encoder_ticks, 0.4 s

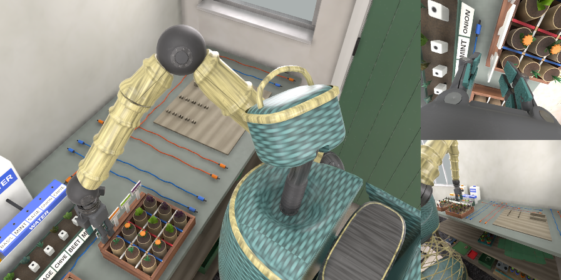R joints 139 -15 44 107 -32 -38 -30, 554 221 926, 0 0 -100, -99 -15 0, 50. Torso joints 617. Base. Camera -104 493 2060, 41 -53 -75, -78 -62 1
3624,1882,2544,3262,1689,1619,1704,50,617,0,0,2048

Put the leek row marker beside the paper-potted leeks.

3629,1886,2547,3263,1690,1614,1703,50,617,0,0,2048
